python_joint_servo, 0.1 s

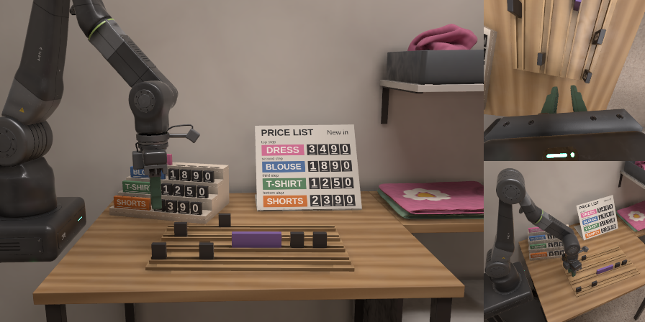R joints 12 29 109 0 42 -25, 407 -142 923, 0 0 -100, 21 -98 0, 24. Torso joints 465. Base. Camera 572 -1167 1225, 2 98 -20, 100 -3 -1
arm.servo_j([0.218, 0.500, 1.900, 0.008, 0.740, -0.437])
arm.gripper.move(0.024)
torso.move(0.465)
base.move(0.000, 0.000, 0.000)

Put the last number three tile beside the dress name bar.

arm.servo_j([0.315, 0.585, 1.846, 0.008, 0.709, -0.334])
